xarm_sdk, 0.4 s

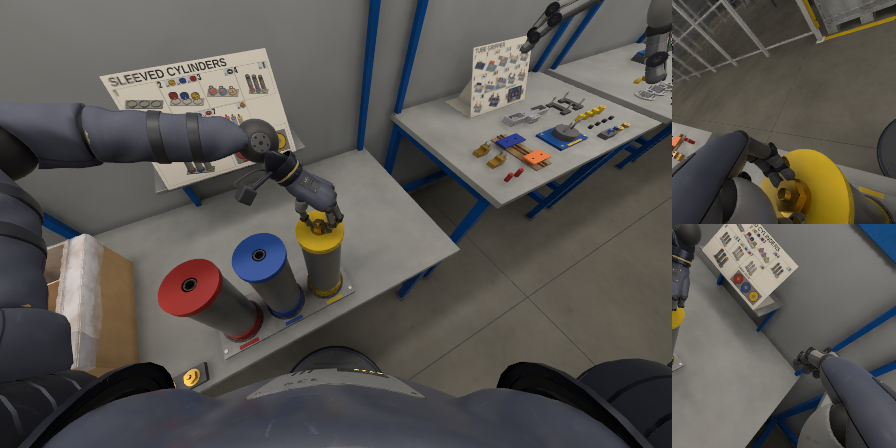R 502 -357 1369, -1 0 -100, 71 70 -1, 96, tips 15 -32 111, 21 124 112, 4 125 112, -12 126 109, -30 121 88. L 426 43 1071, 0 1 -100, 25 97 1, 32, tips 15 -23 124, 23 -69 126, 6 -70 125, -10 -40 66, -21 -39 59. Base. Head 0 55. Camera 123 3 1505, 57 0 -82, 0 -100 0
right.set_servo_cartesian([502.3, -356.9, 1368.7, -179.6, -0.1, 134.8])
right.set_gripper_position(850)
right.move_thumb(15.4, -32.1, 110.9)
right.move_index(21.3, 124.5, 111.8)
right.move_middle(3.5, 124.8, 112.2)
right.move_ring(-12.0, 126.3, 109.1)
right.move_little(-29.5, 121.4, 87.8)
left.set_servo_cartesian([426.5, 42.8, 1071.2, 179.6, 0.2, 165.5])
left.set_gripper_position(284)
left.move_thumb(15.4, -22.7, 124.2)
left.move_index(23.5, -69.5, 125.8)
left.move_middle(6.3, -70.0, 125.0)
left.move_ring(-10.1, -40.0, 66.1)
left.move_little(-21.1, -39.1, 59.5)
base.move(0.0, 0.0, 0.0)
head.move(-0.1, 55.0)

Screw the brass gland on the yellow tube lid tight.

right.set_servo_cartesian([501.5, -359.9, 1368.0, -179.7, -0.2, 134.7])
right.move_thumb(15.3, -32.2, 110.9)
right.move_middle(3.6, 124.9, 112.2)
right.move_ring(-12.0, 126.3, 109.2)
right.move_little(-29.5, 121.6, 87.8)
left.set_servo_cartesian([425.5, 40.7, 1071.1, 180.0, -0.1, 131.6])
left.set_gripper_position(108)
left.move_thumb(17.2, -44.1, 118.1)
left.move_index(22.5, -58.0, 122.6)
left.move_middle(6.3, -60.1, 121.4)
left.move_ring(-10.0, -40.0, 62.0)
left.move_little(-21.1, -39.1, 56.5)
